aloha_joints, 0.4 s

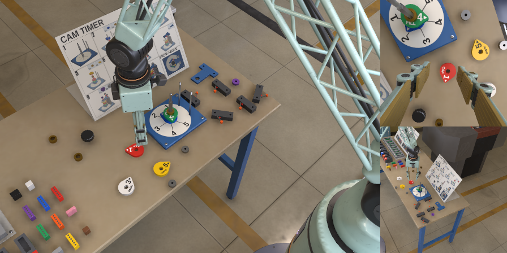R joints -17 40 119 -3 22 -38, 666 186 895, 0 -2 -100, -84 54 -1, 62. Torso joints 155. Camera 85 585 1860, 41 -43 -80, -68 -73 5
[-0.294, 0.695, 2.069, -0.047, 0.387, -0.664, 0.35, 0.155]

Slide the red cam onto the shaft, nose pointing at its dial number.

[-0.319, 0.740, 2.070, 0.006, 0.331, -0.592, 0.35, 0.155]
